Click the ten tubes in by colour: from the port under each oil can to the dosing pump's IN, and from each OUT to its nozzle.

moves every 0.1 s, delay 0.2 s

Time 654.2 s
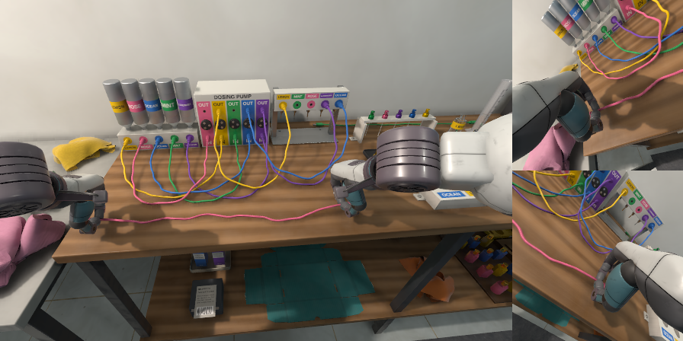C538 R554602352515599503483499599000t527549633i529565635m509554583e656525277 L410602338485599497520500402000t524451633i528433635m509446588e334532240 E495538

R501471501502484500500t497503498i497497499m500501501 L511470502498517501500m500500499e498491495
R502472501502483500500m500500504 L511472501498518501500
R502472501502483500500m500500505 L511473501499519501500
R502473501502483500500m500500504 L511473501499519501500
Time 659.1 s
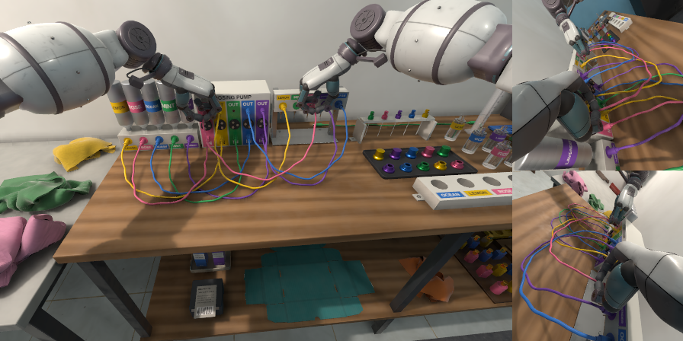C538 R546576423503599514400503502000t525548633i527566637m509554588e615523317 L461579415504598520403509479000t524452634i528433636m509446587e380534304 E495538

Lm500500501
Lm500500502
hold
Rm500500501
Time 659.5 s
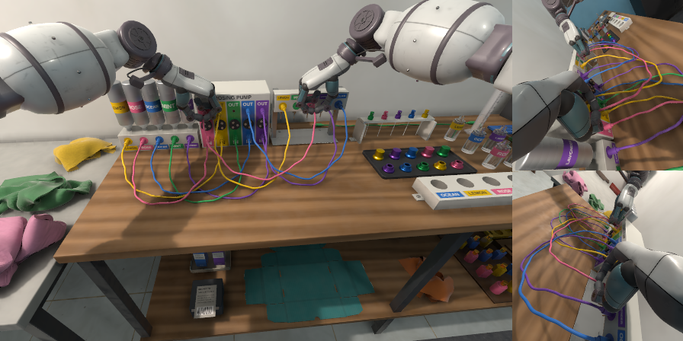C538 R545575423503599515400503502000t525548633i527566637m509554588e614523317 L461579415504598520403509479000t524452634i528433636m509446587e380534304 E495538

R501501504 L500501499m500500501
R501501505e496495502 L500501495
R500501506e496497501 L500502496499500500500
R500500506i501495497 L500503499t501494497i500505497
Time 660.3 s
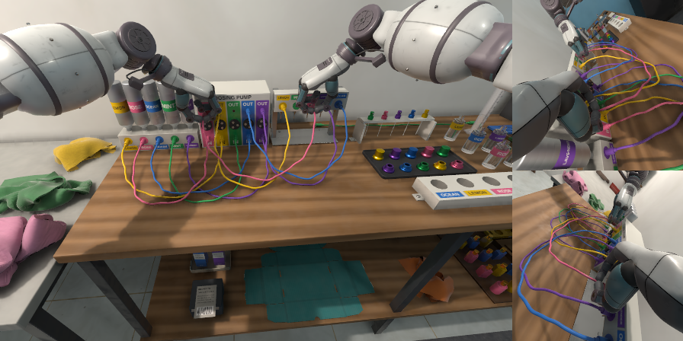C538 R545576424503599515400503502000t526547633i528566636m509554589e614522317 L461579414504598520403508479000t523452634i527433636m509446588e380534304 E495538

L500501505m500499497
L500502504t501491495i501508495
Li501509495m500499498
L500502503t501490495
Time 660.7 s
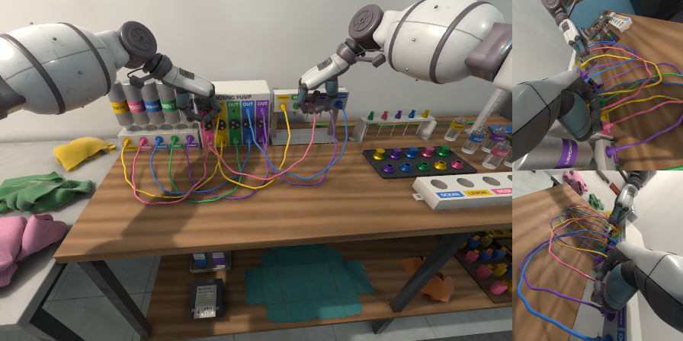C538 R545575424503599515400503502000t526547633i528566636m509554589e613522318 L461579416504598520403508479000t524451634i528433636m509445584e381535305 E495538

Lt501493497i501506497
Lt501496498i500504498m500501501
R501501505 Lm500501503
R502501499 Lm500501504
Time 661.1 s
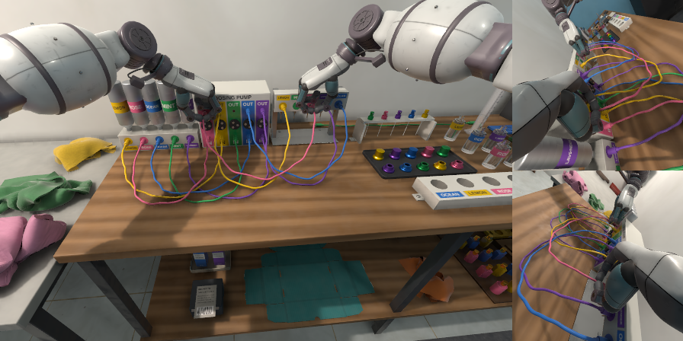C538 R545575424503599515400503502000t526547633i528566636m509554589e614522318 L461579416504598520403508479000t524452634i528433636m509445584e381535305 E495538

R502501494
R502501494 Lm500500502
R502500497 Lm500500502
R501500501t499506498m500500499
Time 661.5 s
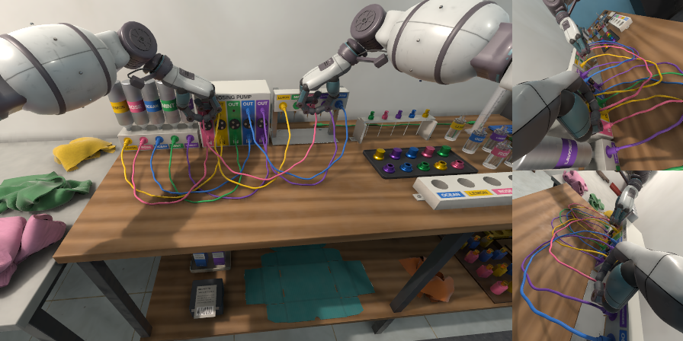C538 R546576422504599515400503502000t525547633i528566636m509554589e615522316 L461580415504598520403508479000t524452634i527433636m509446587e381535304 E495538

R499501503i501494497m500500498
R499501505m500500497
R500500506t499504498i501495497m500500498
R500500505m500500499
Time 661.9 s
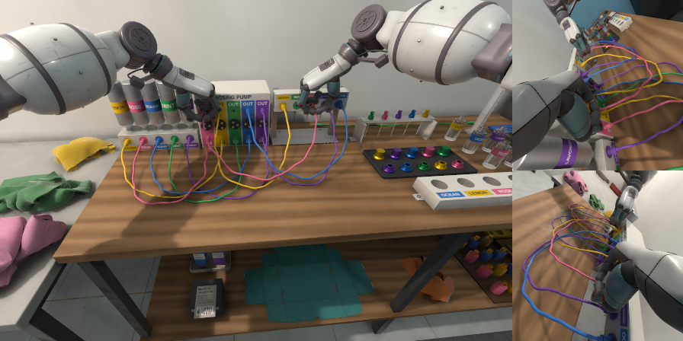C538 R546576422503599515400503502000t525548634i527566636m509554587e615523316 L461579416504598520403508479000t523452634i527433636m509446589e381535305 E495538

Rm500500501
R501501504
Rm500500502 Lt501494498
R501501503 Lt501494497i501505497
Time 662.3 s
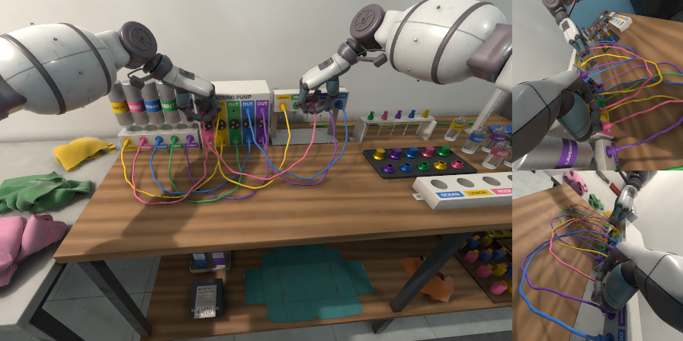C538 R546575423503599515400503502000t525548634i527566636m509554587e614523317 L461579416504598520403508479000t523452634i527433636m509446589e381535305 E495538

Li501504498m500500499
R501501502m500500501 Lt501495498
R501501498
R501501494 Lm500500501
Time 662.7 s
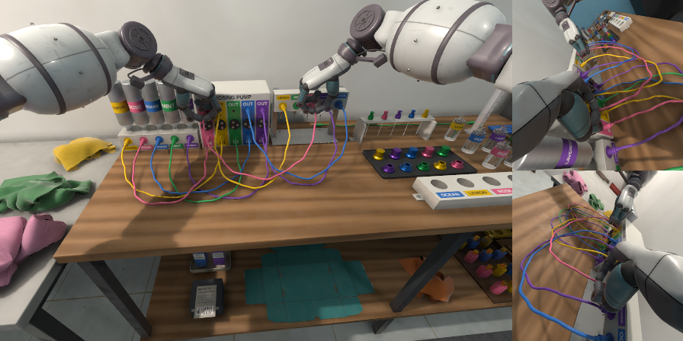C538 R546575423503599515400503502000t525548634i528566636m509554588e614523317 L461579416504598520403508479000t524452634i528433636m509446588e381535305 E495538

R500500495
R498500499
R497500502e497497501
R498501503m500500499e496496502 Le500496499
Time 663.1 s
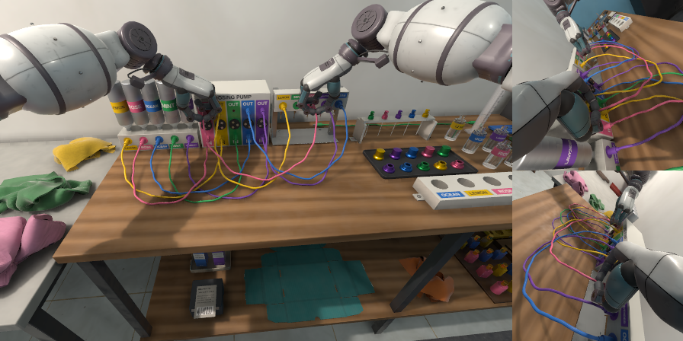C538 R546575421503599515400503502000t525548634i527566636m509554589e616523316 L461579416504598520403508479000t524452634i528433636m509446589e381535305 E495538

R500500505
R501500505
R500501504
R499501503
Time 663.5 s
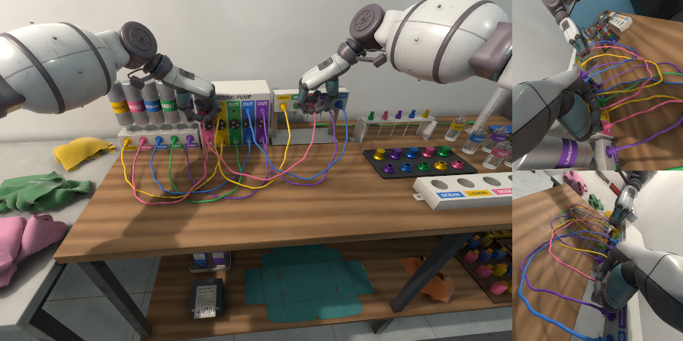C538 R545576423503599515400503502000t525548634i527566636m509554588e615522317 L461580416504598520403508479000t524452634i528433636m509446589e381534305 E495538

R500500503
hold
hold
Rm500500501 Lt501495497
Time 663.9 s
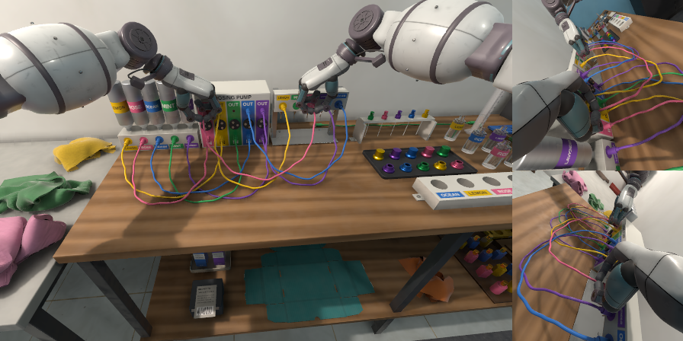C538 R545576424503599515400503502000t525548634i527566636m509554588e614522317 L461580416504598520403508479000t524452634i528433636m509446589e381534305 E495538

L500500502
R500501504500500499500 L499499504500501501500
R501501506500499498500 L499499506500502501500t501495498
R501500508500498497500 L500499508500503501500
R500501510500498497500 L499500509499503502500m500500499
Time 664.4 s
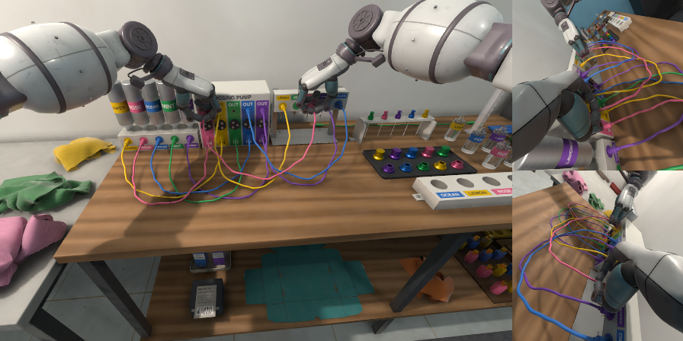C538 R545576424504599515400504501000t525548634i527566636m509554588e613522318 L461579416504598520402508480000t524452634i528433636m509446589e381534305 E495538

R500501511 L498500510499503502500
R500502512500499498500 L498501512500503501500
R500502513500498499500 L498502514500502501500
R499503513500498499500t497506497i501494497 L496504515500501501500
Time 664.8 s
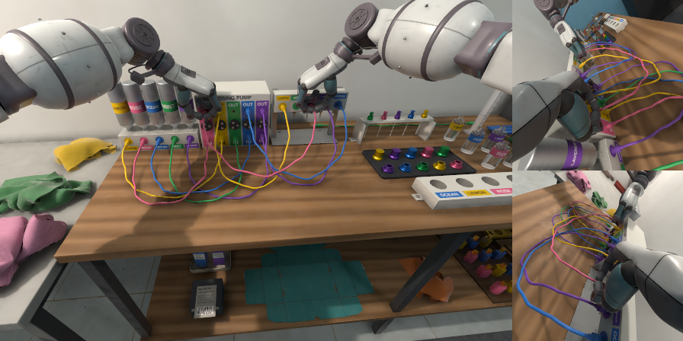C538 R546575427507599515400508499000t527547634i527567636m509554589e608522321 L461578418503598519401506486000t524452634i528433635m509446588e385534309 E495538

R499503511i501493496m500500499 Li500504498
Rt498507497i501492496 L497501511500500500500
hold
Rt499508496i502491495m500500498
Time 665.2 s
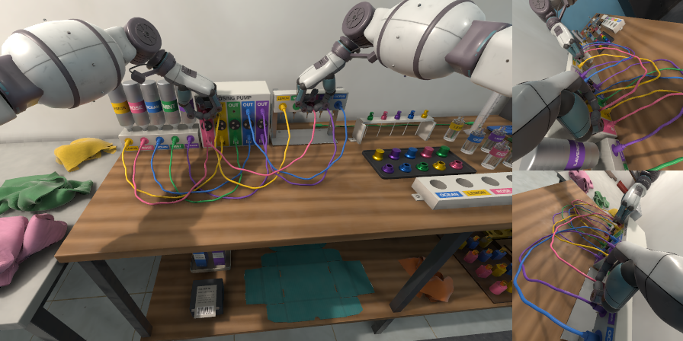C538 R545575428508599515400509497000t527547634i527567637m509554588e606523322 L461579419502598519401505487000t524452633i528433635m509446588e387534310 E495538

L498501511500500500500
R501502509t499510495i502490494m500500498 L500501510500501501500
R501502509 L501501508499503502500
R500501509 L502502510499503502500
Rt498511495i502489494m500500499 L501502511499502502500
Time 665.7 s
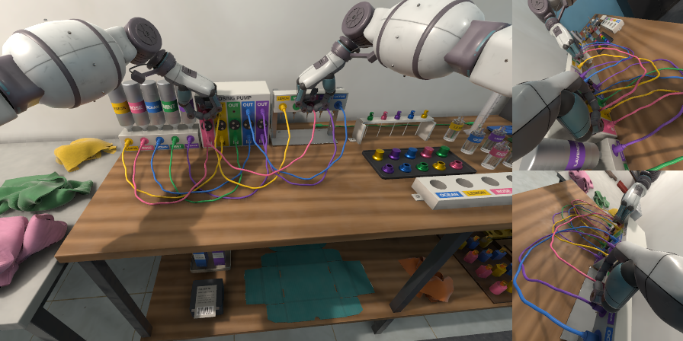C538 R546575429508599515400509496000t527547634i528567637m509554586e606523323 L461579419502598519401504489000t524452634i528433635m509446588e388534310 E495538

R500502509 L500501511t501493497i501504498m500500499
Rt499512494i503488493m500500498 L499501512
R500502505 L500501512t501494498i500503498
R500502500t498513493i501487492 L501501511500500500500
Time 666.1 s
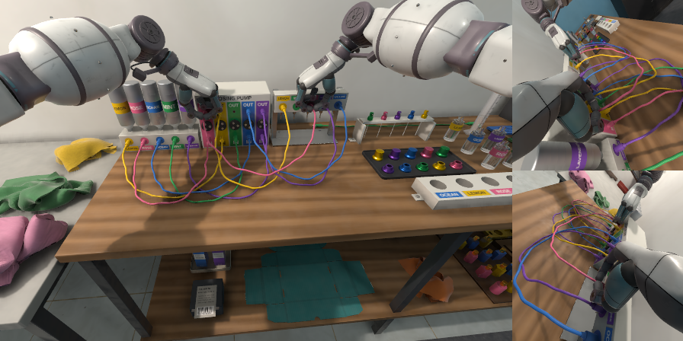C538 R545575429508598515400509497000t527547634i528567637m509554585e605523323 L462579420500598519400502492000t524453633i528434635m509446588e390534311 E495538

R500502500
Rt498515492m500501498 L500502511
Ri497488492
L499501512
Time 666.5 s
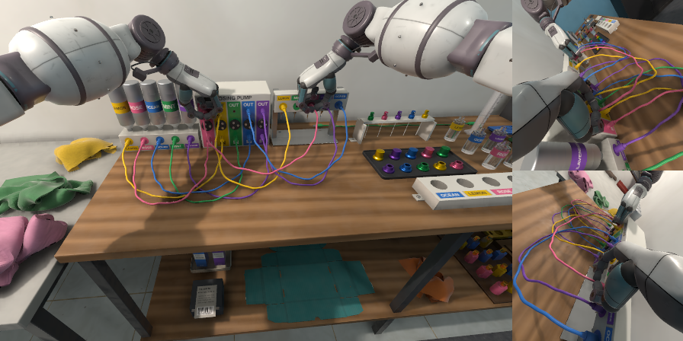C538 R546575428508598516400509497000t528547634i533565636m509554584e607522322 L462579419500598519400502492000t524454633i528434635m509446587e390533311 E495538

Rt500516491i499486491m500500499
Ri503485490m500500499
Rt503517490i504484489
Rm500500499
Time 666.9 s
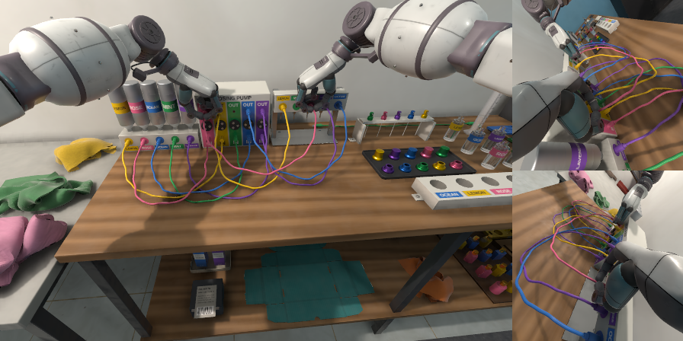C538 R546575427508599515400509497000t524547634i527566637m509555581e607523322 L462579419500598519400502492000t524454633i528435635m509446587e390534311 E495538

L500501511m500500501
Rt502512493i503489492m500500502 L500501506t501496499i500499500m500500502
R500501504t501503496i501500496m500500507 L501500501t500501500i499494501m500500503
R500501502t500495499i499508499m500499511 L501500500t500504500i499491500m500500503e499495500
R500500499t498494500i496509500m500499510 L501501499t499505500i499492500m500500503
R501500497t498494501i497508501 L501500497m500500503
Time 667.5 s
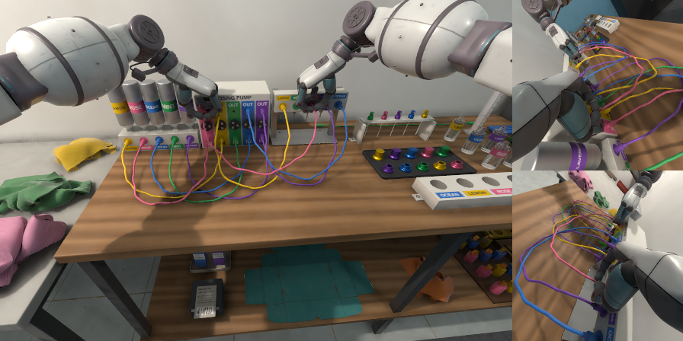C538 R545575427508599515400509497000t526547633i530568635m509555585e608522320 L462579418500598519400502492000t525454633i527431635m509446590e388533309 E495538

R501500494i498503500e506496497 L501500496
R501498491t500499500i499500500 L501498494i500499501
R501494489i500499500 L501496492
R501489488 L501489490
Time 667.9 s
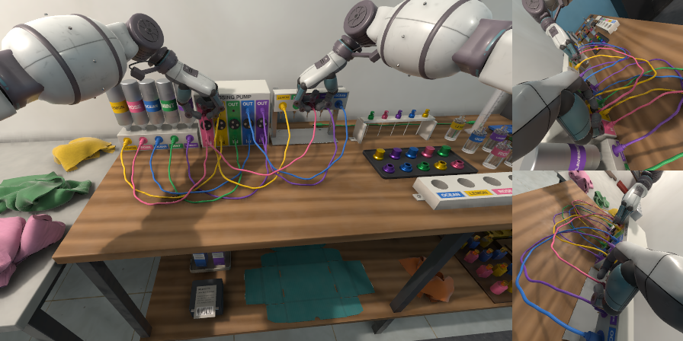C538 R546575425508599515400509497004t524541633i526576636m509554593e610521319 L462578417500598519400502492002t524459633i527425635m509446593e387532308 E495538

R501483487t500499500i500501500 L501483488t501501500i500499500
R501476483 L501475484e490486493
R502472481 L501471481t500501500e488485491
R507479485500502500500t500496500i499504500 L498479483500498500500e486488489
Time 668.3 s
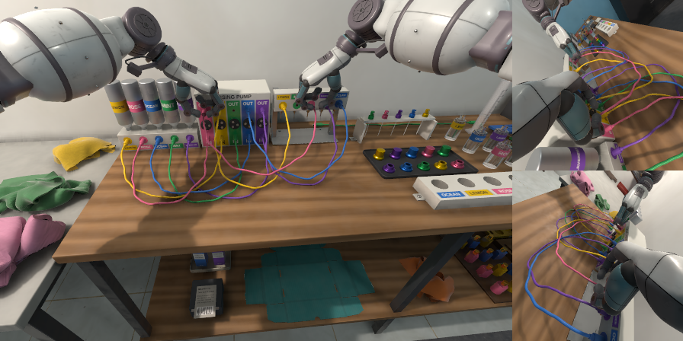C538 R546570420508598515400509497004t524541633i526576636m509554593e616517315 L462573412500598519400501492003t524459633i527424636m509446593e383529305 E495538

R511492490500505501500t500492500i499508500 L495493487499494500500
R519498492501509502500t500493500e525497482 L490499487499489500500
R527498490502512503500e533498475 L486499482499485500500
R532495486503514504500e537497470 L484496476499483499500
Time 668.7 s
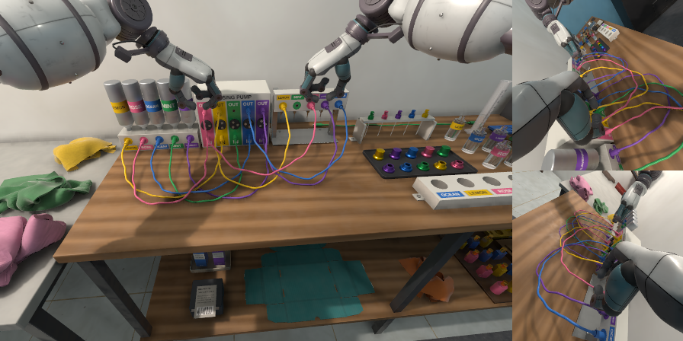C538 R549562414508598516400508502012t524535633i526581636m509554593e624515309 L461566406498598518401501486004t524460633i527424636m509446593e376525300 E495538

R533493484503515504500 L484496473499482499500
R534494487503516503500 L483496474499481499500
R535498492503515502500 L483499475498481499500
R536501500503515502500e523502476 L482499476498482500500e479487472
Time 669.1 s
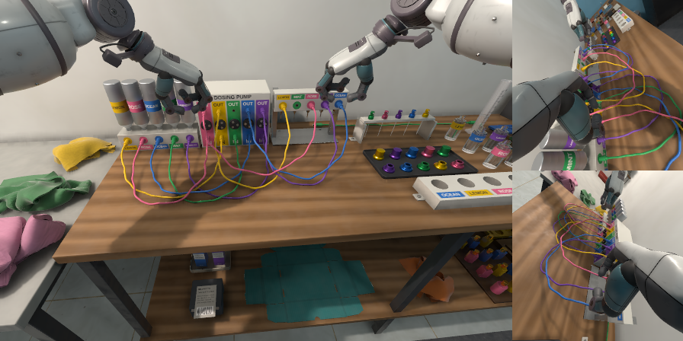C538 R563560409507598518403503523016t524533633i525584636m509554593e639514296 L454565396494598516408501461004t524460633i527424636m509446593e364521289 E495538

R538503506502515501500e516499481 L482498476498482500500
R540504511502515499500 L482497475499481500500
R540504515502514499500 L480498475499482499500
R539506518502513499500 L474500476498483499500
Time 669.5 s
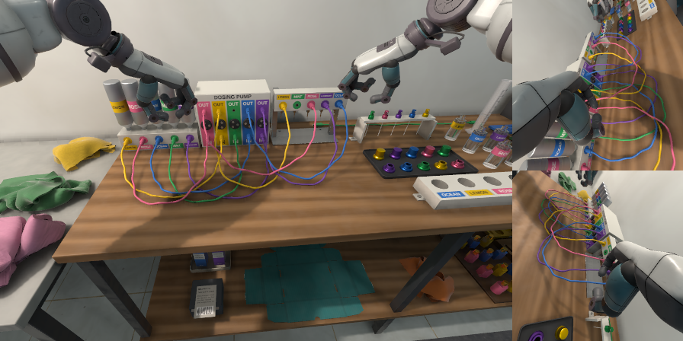C538 R579560409510598520411500545016t524533633i525584636m509554593e646514287 L446564385491599512422500437004t524460633i527424636m509446593e355516277 E495538

R536507521503512499500e502500498 L467503478498485499500e480501469
R526509525503508499500 L460506479498486498500e479504466
R515509530504502499500 L455508478498487498500e477508461
R504511537505497499500 L452509479499488498500e479511461
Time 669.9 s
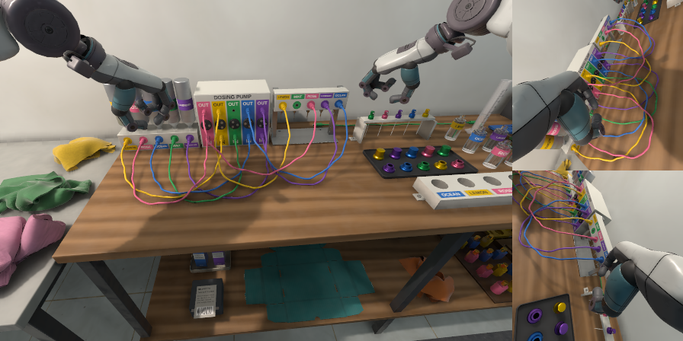C538 R595563417514597521420499560016t524533633i525584636m509554593e647515287 L434565375490599508440500420004t524460633i527424636m509446593e346516263 E495538

R498513541505494499500 L451509480499489498500e479513458
R496514543505492500500 L452509479498489497500e482512459
R496514542505492500500 L452509479498488497500
R495517540505494500500 L453509479499488498500
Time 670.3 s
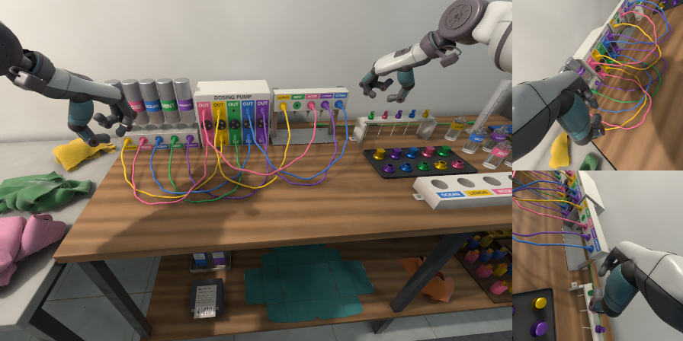C538 R597568433513595527417496556016t524533633i525584636m509554593e637520299 L414569365493600505455501411004t524460633i527424636m509446593e337522246 E495538

R493520539505495500500 L452508479499488498500
R493526535504497499500 L452509478498488498500
R492530531503498499500 L452509479498488498500
R491531528503499499500 L455508480499489498500
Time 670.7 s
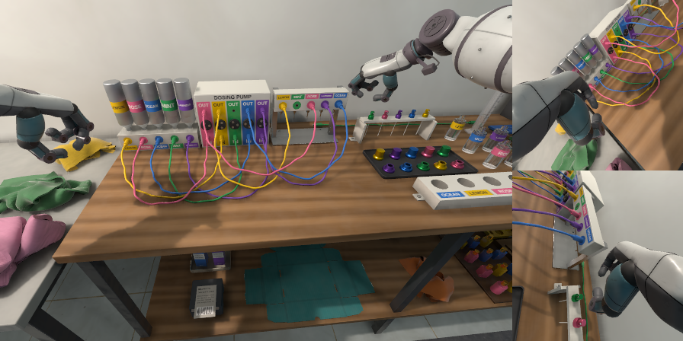C538 R595576450510594533413492548016t524533633i525584636m509554593e622529312 L394572356496600502472501404004t524460633i527424636m509446593e331528229 E495538

R492530526503500498500 L458507481499490498500
R494523520 L468505485499492498500
R496515513 L479504490499494499500
R498508506 L490502496
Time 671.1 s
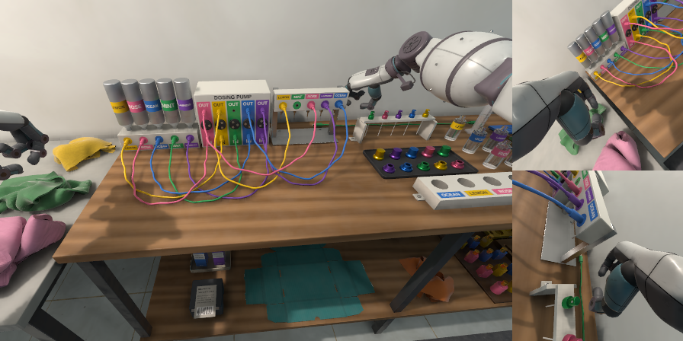C538 R592589461510593536412492547016t524533633i525584636m509554593e607537322 L375576348499600500487500401004t524460633i527424636m509446593e329533215 E495538

L497500499
hold
hold
hold
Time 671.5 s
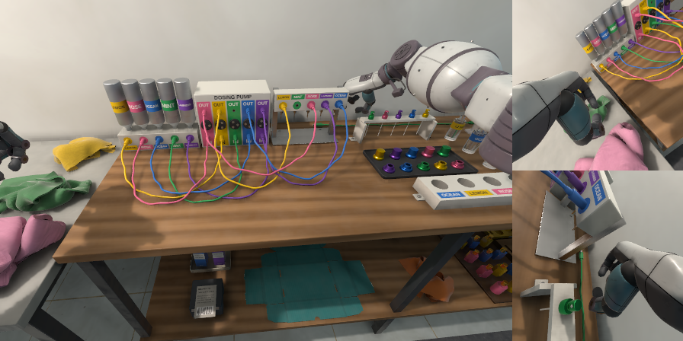C538 R591592463511592537412492547016t524533633i525584636m509554593e603538323 L371576346500600500491500400004t524460633i527424636m509446593e329533213 E495538

hold
hold
R500499501
hold
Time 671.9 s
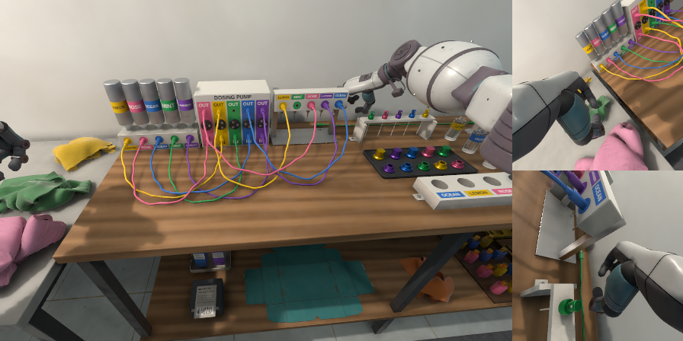C538 R591592463511592537412492547016t524533633i525584636m509554593e604538323 L371576346500600500491500400004t524460633i527424636m509446593e329533213 E495538

hold
R500500500
hold
hold
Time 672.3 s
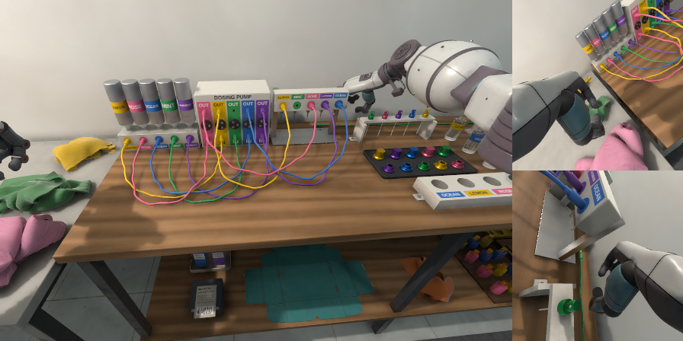C538 R591591464511592537412492547016t524533633i525584636m509554593e603538323 L371576346500600500491500400004t524460633i527424636m509446593e329533213 E495538

R498506503502504499500t500503500i500496500e509497497
R496512507504508498500t501506498i501493497m500500498
R495517508504511497500t500501500i500498500m500501500
R494521509505513496500t500502499i500497499
R493522506504514497500t501509497i502490496m500500498
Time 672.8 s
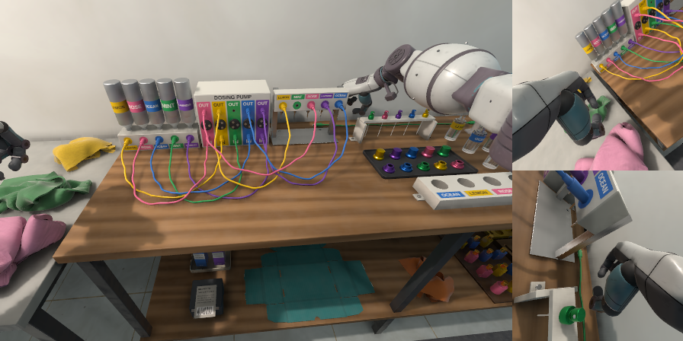C538 R590595466517591539417492555010t524537632i526579634m509554592e606538322 L371576346500600500491500400004t524460633i527424636m509446593e329533213 E495538

R494522502503513498500t500500501i500501500m500500501
R496520500502511499500
R496519500501509500500
R497515500501505500500
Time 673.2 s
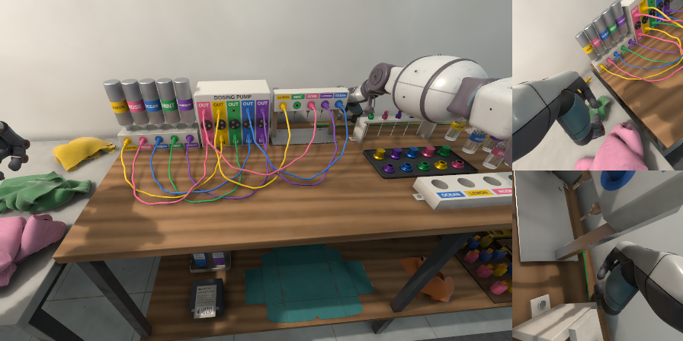C538 R588604468528588538429492570008t524538633i526578634m509555593e609537321 L371576346500600500491500400004t524460633i527424636m509446593e329533213 E495538

R498512500
R501508501
R500505501e496500502
Re497498502
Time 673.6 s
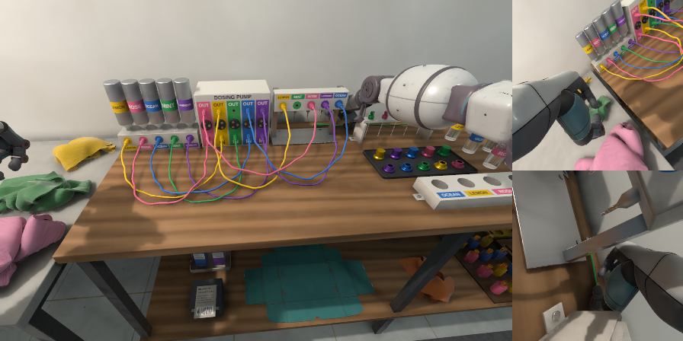C538 R588609468529588538432492573011t524536633i526581635m509555593e608538321 L371576346500600500491500400004t524460633i527424636m509446593e329533213 E495538

R500504500
hold
Rt501500501i500499501
Rt501503501i500496501
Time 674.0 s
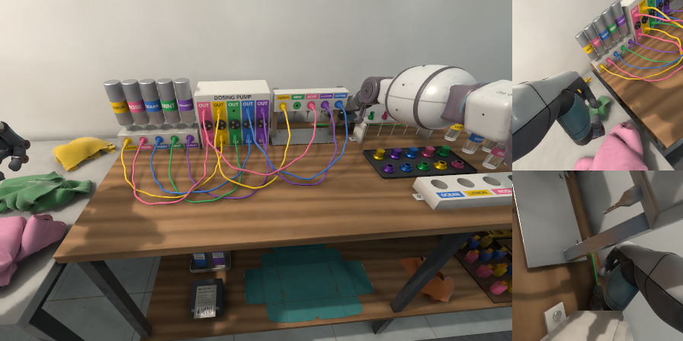C538 R588609468529588538432492573010t523537632i526581635m509555593e608537321 L371576346500600500491500400004t524460633i527424636m509446593e329533214 E495538

Ri500495500
Ri501495500
Rt501503501i501495500
Rt501502500i501495500
Rt501502500i501495500
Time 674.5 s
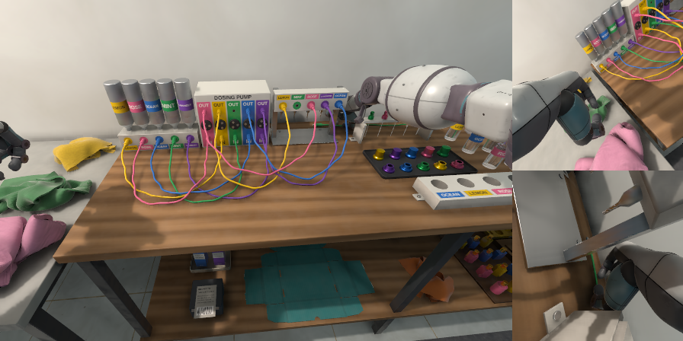C538 R588609468529588538432491573006t523540633i526576635m509555593e608537321 L371576346500600500491500400004t524460633i527424636m509446593e329533214 E495538

Rt500503500i500495500
Rt500503500i500495500
Rt500504500i500495500
Rt501504500i501495500
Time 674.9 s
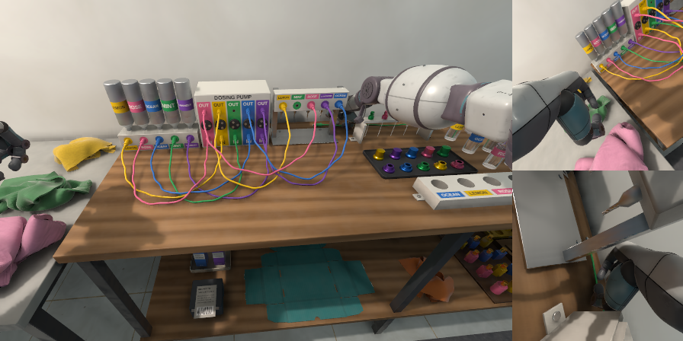C538 R587609468529588538432491573001t524542633i527571635m509555593e608537321 L371576346500600500491500400004t524460633i527424636m509446593e329533214 E495538

Rt501504500i501495500
Rt501505500i501495500
Ri500495500
Rt500505499
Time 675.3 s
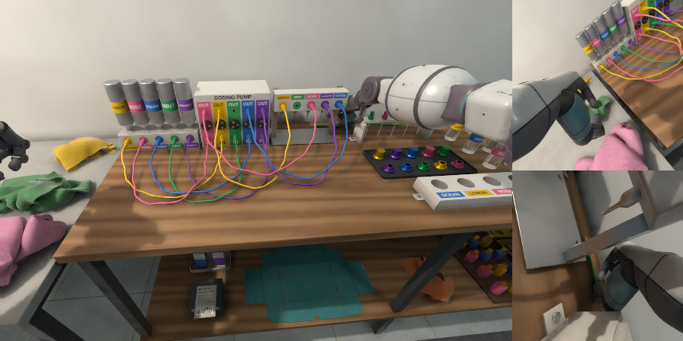C538 R587609468529588538432491573000t524545634i528568635m509555593e608537321 L371576346500600500491500400004t524460633i527424636m509446593e329533214 E495538

Rt500506499i500496499
Ri500499500
Rt502510494i502491495m500500498
Rt504520487i504482488m500499496
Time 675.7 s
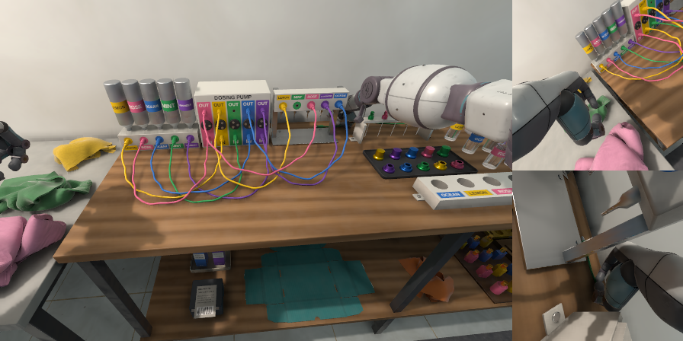C538 R587609468529588538432491573000t523548635i528566636m509555593e608537321 L371576346500600500491500400004t524460633i527424636m509446593e329533214 E495538

Rt506527481i506475482
Rm500500496
R501502500t505526482m500500496
R501498499m500500496
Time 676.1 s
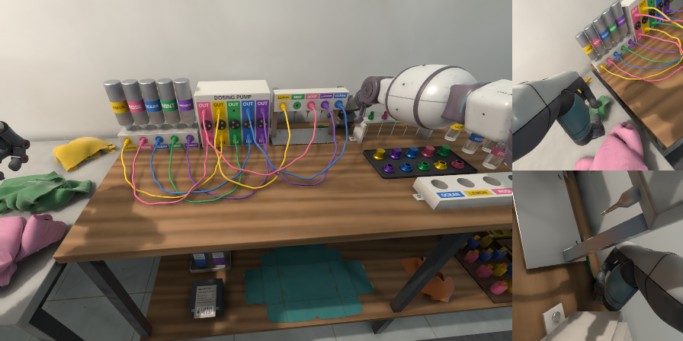C538 R587609468529588538432491573000t524550634i528565635m509554590e608537321 L371576346500600500491500400004t524460633i527424636m509446593e329534214 E495538

R501490499499498501500m500500496
R500480499499495504500t505526482m500500496
R500472498499492507500t504522485i504480486m500500496
R500469498498490509500t504519488i504483489m500500496
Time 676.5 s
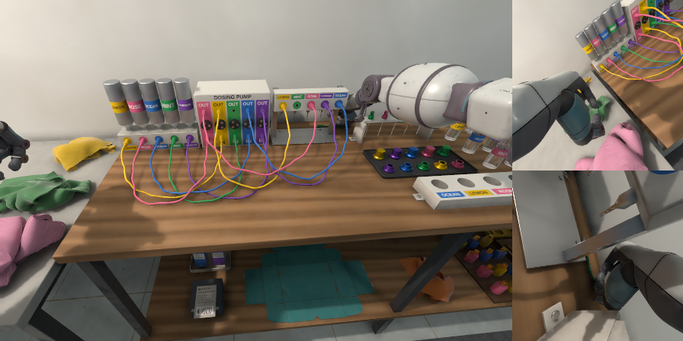C538 R587607468528588538431491572000t523549634i528565635m509554585e608536321 L371576346500600499491499400004t524460633i527424636m509446593e329533213 E495538

R498473497497494510500t503518489i503484490m500500496
R496482495495501510500t504520487i504481487
R495490493492508510500t505523485i505479485m500501498
R495494492491512510500t504520488i504482488m500501498
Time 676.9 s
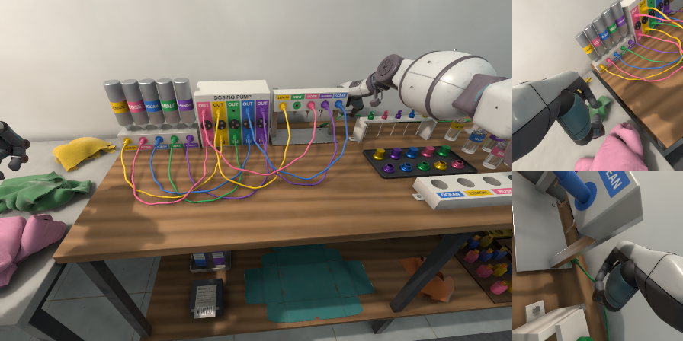C538 R586595466512592537426484565000t524549635i528565636m509554580e610538320 L371576346500600500491500400004t524460633i527424636m509446593e329533213 E495538

R494497491491513509500t503516490i503486491m500501498e504486498
R495498490491513509500t503517489i503485490m500501499
R496499490491514509500t504520488i504483488m500501500
R497502489491514509500t504522486i504480486
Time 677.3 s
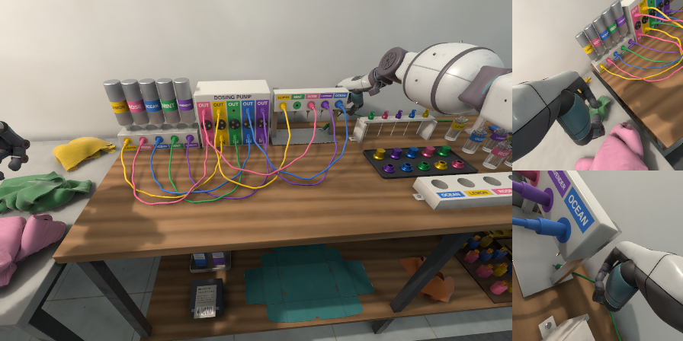C538 R584593462504597523440484579000t523549635i528564636m509556577e611532319 L371576346500600500491500400004t524460633i527424636m509446593e329533213 E495538

R499504488491514510500t505525484i505478484m500500501
R500505487492514510500t505527481i505476481
R501506486492513509500t506528480i506475480
R501507484493512508500e514491490
